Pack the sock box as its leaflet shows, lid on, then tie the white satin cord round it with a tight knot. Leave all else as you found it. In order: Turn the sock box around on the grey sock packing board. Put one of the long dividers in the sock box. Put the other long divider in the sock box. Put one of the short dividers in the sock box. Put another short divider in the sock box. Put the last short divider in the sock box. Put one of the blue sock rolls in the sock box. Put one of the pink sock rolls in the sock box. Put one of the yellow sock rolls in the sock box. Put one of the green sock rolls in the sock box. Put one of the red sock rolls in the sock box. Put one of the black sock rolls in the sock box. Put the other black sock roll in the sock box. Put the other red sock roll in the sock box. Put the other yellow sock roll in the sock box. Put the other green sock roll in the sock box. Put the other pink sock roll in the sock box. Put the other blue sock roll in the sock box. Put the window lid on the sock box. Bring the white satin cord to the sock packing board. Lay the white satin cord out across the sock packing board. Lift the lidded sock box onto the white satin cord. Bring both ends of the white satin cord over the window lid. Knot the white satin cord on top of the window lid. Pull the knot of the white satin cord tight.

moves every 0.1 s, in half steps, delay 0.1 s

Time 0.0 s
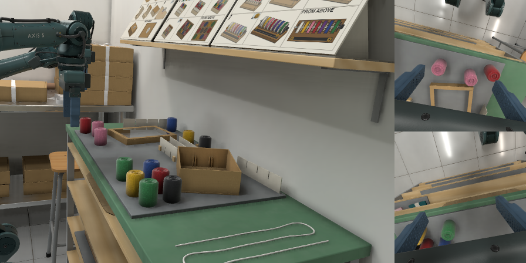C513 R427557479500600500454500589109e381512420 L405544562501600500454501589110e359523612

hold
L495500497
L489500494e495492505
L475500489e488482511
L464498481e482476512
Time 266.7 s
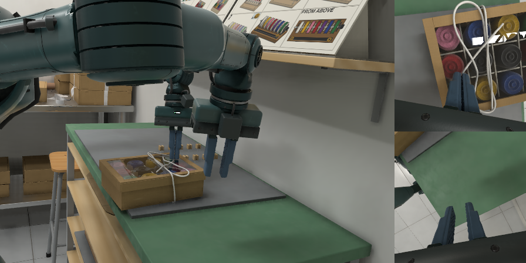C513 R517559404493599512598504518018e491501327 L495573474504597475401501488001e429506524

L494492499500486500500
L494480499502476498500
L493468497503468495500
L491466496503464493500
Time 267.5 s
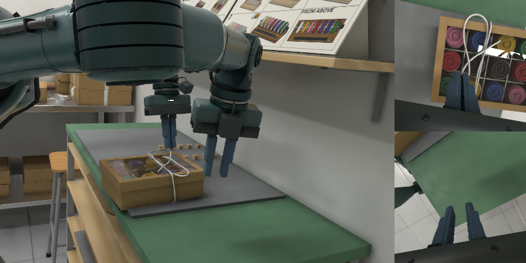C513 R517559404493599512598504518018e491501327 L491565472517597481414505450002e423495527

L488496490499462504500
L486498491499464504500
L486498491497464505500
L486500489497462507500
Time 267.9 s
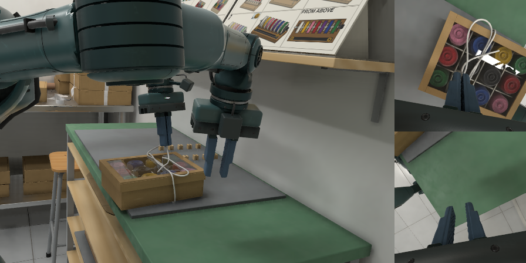C513 R517559404493599512598504518018e491501327 L488564470518597484430502428002e423492526

L486500491497462507500
L486502489497464505500
L486502491497464505500
L486504491499464504500
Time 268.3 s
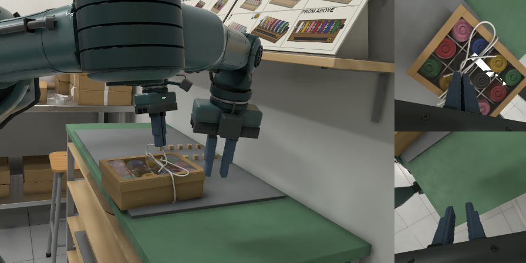C513 R517559404493599512598504518018e491501327 L485564468519597487453497412002e423489525

L488506492499462504500e504482487
L486514489499462504500e507484484
L485520487500462502500e509486484
L486528489502464500500e513492483
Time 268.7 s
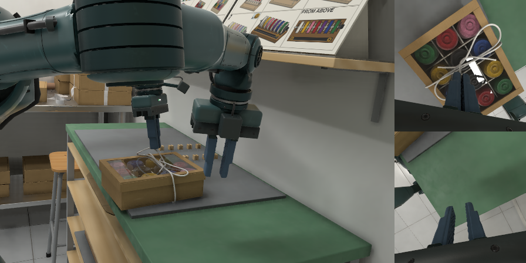C513 R517559404493599512598504518018e491501327 L482566466519598491479495402002e425486522

L488532492502466500500e513494483
Re498492500 L491526494500474500500e511498486
L495518497500482500515
L498508498
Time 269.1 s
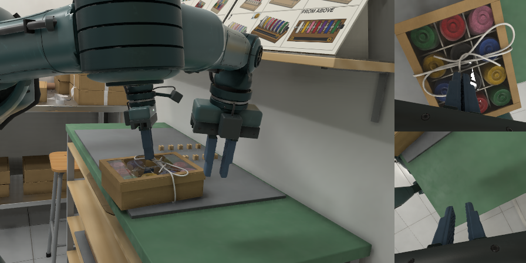C513 R517559404493599512598505518018e491500328 L480572464520598496500496400002e427485519

hold
L500500500500500500500
hold
hold
L500488500
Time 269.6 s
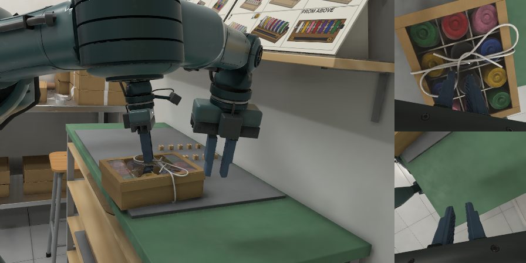C513 R517559404493599512598504518018e491500328 L480573464520598497504496400017e427485518

L500474500
L503460504500504498500
R498500502 L505456507498510498500
R496502509502504500500 L506468509497520496500
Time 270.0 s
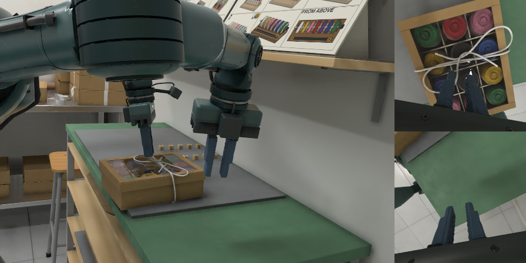C513 R517559404493599512598504518018e491500328 L480568464521598497503496400017e425483519

R489504518504510497500 L507486507497530495500
R479508537505518495500 L505498505497536495500
R468510553509524494500 L507498505495536495500
R460512565511530494500 L505500507495536495500
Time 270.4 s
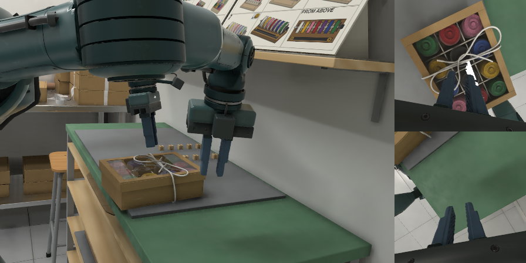C513 R514560408496599515599502511018e491500329 L481563466523597490483494402017e422485524

R457512570513534493500 L506502509497534495500
R457512572513534493500 L505502507496534493500
R457514572513536493500e520484549 L507500507495536493500
R457514572515536493500 L508502509495536495500
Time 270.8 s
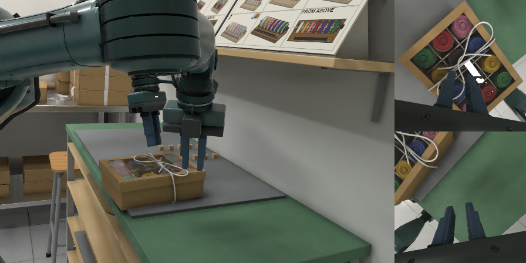C513 R504563425507597524599496485018e496498338 L483563467523595480454493411017e418491529

R457512572517534495500 L506502509495536495500
R457514572518534496500 L506502509497536495500
R459512571518534498500 L506502509496536493500e492518512
R460512567518530498500 L506502509495534493500
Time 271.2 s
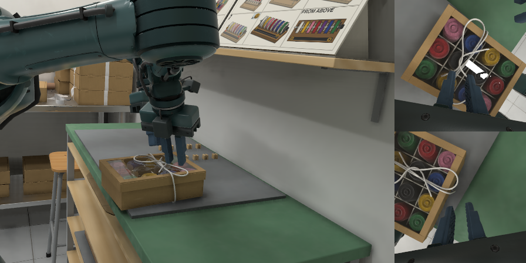C513 R495566440519593532592496460018e500496352 L484564469520594472432493427017e417496532

R465510558516528497500 L504504509495536495500
R474508542512520498500 L504502509497536495500
R485504525508512498500 L504502509497536495500
R494502509504506499500 L505502507495536493500
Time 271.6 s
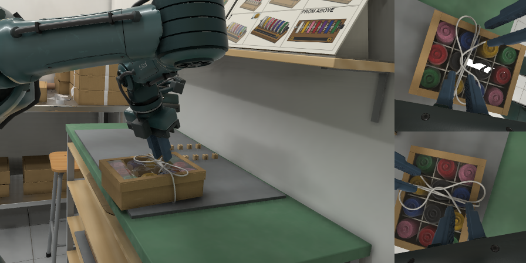C513 R488567451526589538584499445018e502498362 L485564471516592464417494445017e416500534

R498500502 L506502509495534493500
L504502509495534495500
L504502509497536495500
R500500500 L504502509497536495500
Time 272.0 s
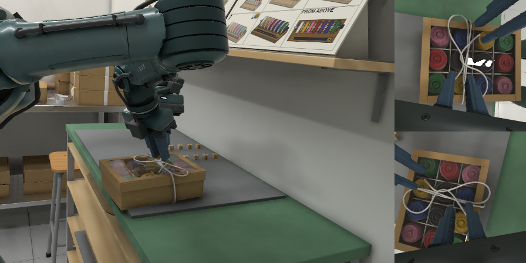C513 R487567452527588539582500443018e502498364 L486564473510590458405496468017e416505534

L504502509497534495500
L503502505497526495500
L503502504497516496500
L500500502500508498500
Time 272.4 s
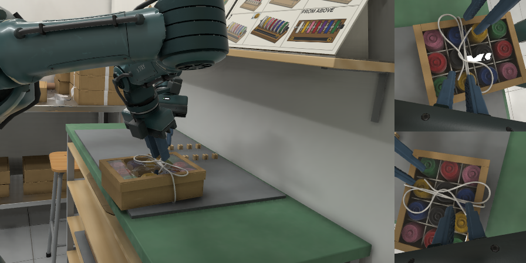C513 R488567452527588539582500443018e502498364 L487565475503589454400500493017e418509534

L500500500500504500500
hold
L500500500
hold
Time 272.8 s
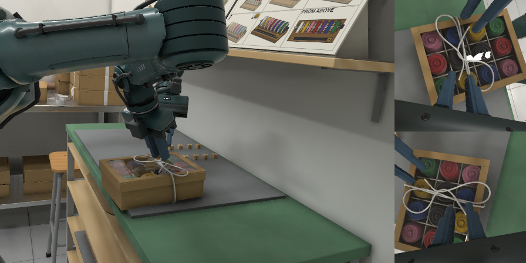C513 R487567452527588539582500443018e502498364 L487565475502588453400500496017e419510533

L500504498496500501500
L501510494492502500500
L502520487485506499500
L500526482482510500500
L499526484484508501500
